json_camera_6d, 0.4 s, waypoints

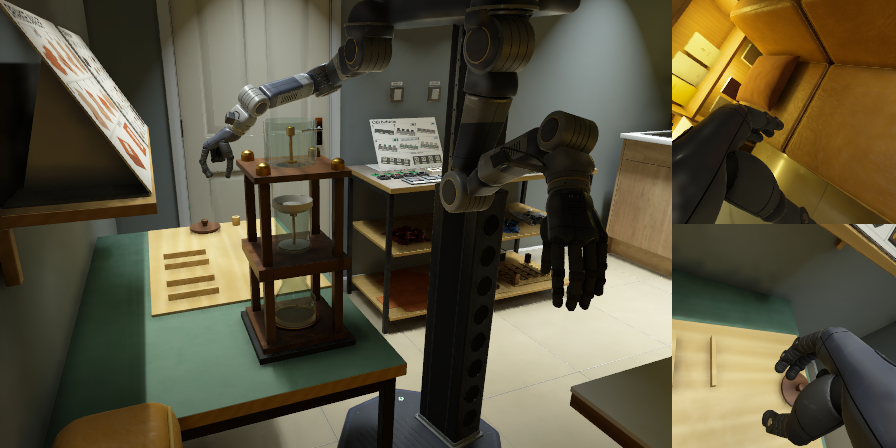R -343 -148 1385, -1 95 31, -98 -7 20, 42, tips 15 19 125, 24 75 125, 6 76 126, -10 40 66, -22 39 60. L 330 89 720, 0 95 31, 21 -31 93, 96, tips 15 12 123, 21 -106 124, 4 -106 125, -13 -107 122, -28 -104 102. Base. Camera 547, 0 -95 -32
{"right": {"position": [-0.343, -0.148, 1.385], "rotation": [-0.210, 0.305, -0.929, -0.978, -0.073, 0.197], "gripper": 0.042, "thumb": [0.015, 0.019, 0.125], "index": [0.024, 0.075, 0.125], "middle": [0.006, 0.076, 0.126], "ring": [-0.010, 0.040, 0.066], "little": [-0.022, 0.039, 0.060]}, "left": {"position": [0.330, 0.089, 0.720], "rotation": [-0.978, -0.067, 0.196, 0.207, -0.306, 0.929], "gripper": 0.096, "thumb": [0.015, 0.012, 0.123], "index": [0.021, -0.106, 0.124], "middle": [0.004, -0.106, 0.125], "ring": [-0.013, -0.107, 0.122], "little": [-0.028, -0.104, 0.102]}, "base": [0.000, 0.000, 0.000]}

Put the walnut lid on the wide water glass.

{"right": {"position": [-0.404, -0.105, 1.512], "rotation": [-0.459, 0.279, -0.844, -0.889, -0.147, 0.434], "gripper": 0.042, "thumb": [0.015, 0.018, 0.125], "index": [0.024, 0.075, 0.125], "middle": [0.006, 0.076, 0.126], "ring": [-0.010, 0.040, 0.065], "little": [-0.022, 0.040, 0.060]}, "left": {"position": [0.330, 0.088, 0.720], "rotation": [-0.978, -0.066, 0.196, 0.207, -0.306, 0.929], "gripper": 0.096, "thumb": [0.015, 0.012, 0.123], "index": [0.021, -0.106, 0.124], "middle": [0.004, -0.106, 0.125], "ring": [-0.013, -0.107, 0.122], "little": [-0.028, -0.104, 0.102]}, "base": [0.000, 0.000, 0.000]}
